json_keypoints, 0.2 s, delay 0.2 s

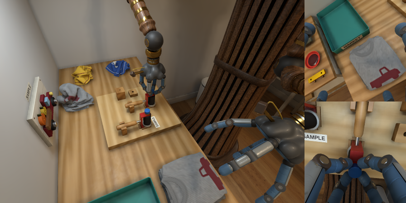R 501 -186 139, 0 0 -100, -80 -60 0, 22, tips 0 -21 178, 20 -1 178, 0 21 178, -21 0 178. L 603 324 276, 62 -29 -73, -16 -96 24, 195, tips 0 110 179, 110 0 179, 0 -110 179, -110 0 179. Base. Camera 923 337 699, -46 -56 -69, -79 61 3
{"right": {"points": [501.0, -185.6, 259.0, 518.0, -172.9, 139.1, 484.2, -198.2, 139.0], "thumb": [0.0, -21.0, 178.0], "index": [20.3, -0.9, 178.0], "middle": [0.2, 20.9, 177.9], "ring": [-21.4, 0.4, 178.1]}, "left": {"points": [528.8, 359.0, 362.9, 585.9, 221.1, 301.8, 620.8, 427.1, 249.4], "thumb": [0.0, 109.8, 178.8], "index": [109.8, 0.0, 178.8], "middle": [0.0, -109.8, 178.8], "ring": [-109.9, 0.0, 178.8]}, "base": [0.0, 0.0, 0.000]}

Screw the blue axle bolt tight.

{"right": {"points": [501.0, -186.0, 259.3, 514.7, -187.6, 139.3, 487.8, -183.3, 139.3], "thumb": [0.0, -11.3, 172.5], "index": [5.2, 0.3, 169.4], "middle": [-0.7, 6.5, 169.5], "ring": [-6.0, -0.3, 169.6]}, "left": {"points": [528.6, 359.1, 362.8, 585.9, 221.3, 301.7, 620.7, 427.3, 249.4]}, "base": [0.0, 0.1, 0.000]}
